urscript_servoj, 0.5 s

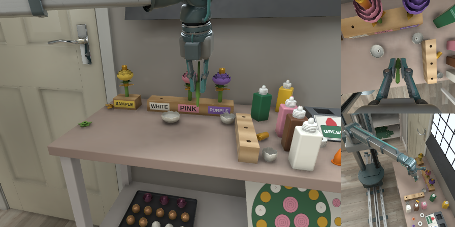R joints -37 93 156 158 11 -83 -47, 676 521 926, 3 26 -97, 99 -12 0, 12. Torso joints 615. Base. Camera 737 -37 1077, -22 90 -38, 97 23 -1
servoj([-0.6424, 1.6240, 0.156, 0.158, 0.1892, -1.4414, -0.8166])
rq_move(224)
set_torso([0.615])
set_base([0.000, 0.000, 0.0000])

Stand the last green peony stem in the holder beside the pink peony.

servoj([-0.8341, 1.6058, 0.149, 0.151, 0.1565, -1.3901, -0.6294])
rq_move(234)
